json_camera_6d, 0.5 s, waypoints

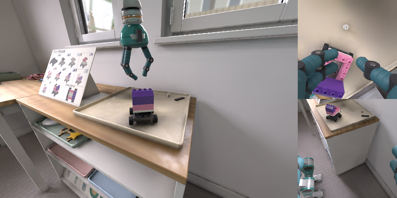R 402 -52 -97, -51 23 83, 78 -28 56, 126, tips 0 -75 146, 12 74 147, -12 74 147. L -36 -94 368, 8 86 51, 86 -31 40, 26, tips 0 22 145, 12 -21 146, -12 -22 147. Base. Head 38 22. Camera 210, 0 -93 -37
{"right": {"position": [0.402, -0.052, -0.097], "rotation": [-0.356, -0.934, 0.037, 0.782, -0.277, 0.559], "gripper": 0.126, "thumb": [0.000, -0.075, 0.146], "index": [0.012, 0.074, 0.147], "middle": [-0.012, 0.074, 0.147]}, "left": {"position": [-0.036, -0.094, 0.368], "rotation": [-0.501, -0.412, 0.761, 0.862, -0.314, 0.398], "gripper": 0.026, "thumb": [0.000, 0.022, 0.145], "index": [0.012, -0.021, 0.146], "middle": [-0.012, -0.022, 0.147]}, "base": [0.000, 0.000, 0.000], "head": [0.664, 0.384]}

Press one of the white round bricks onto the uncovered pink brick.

{"right": {"position": [0.403, -0.052, -0.097], "rotation": [-0.356, -0.934, 0.037, 0.782, -0.276, 0.559], "gripper": 0.126, "thumb": [0.000, -0.075, 0.146], "index": [0.012, 0.074, 0.147], "middle": [-0.012, 0.074, 0.147]}, "left": {"position": [-0.046, -0.040, 0.448], "rotation": [-0.830, -0.221, 0.512, 0.558, -0.319, 0.767], "gripper": 0.022, "thumb": [0.000, 0.021, 0.146], "index": [0.012, -0.020, 0.146], "middle": [-0.012, -0.018, 0.146]}, "base": [0.000, 0.000, 0.000], "head": [0.664, 0.384]}
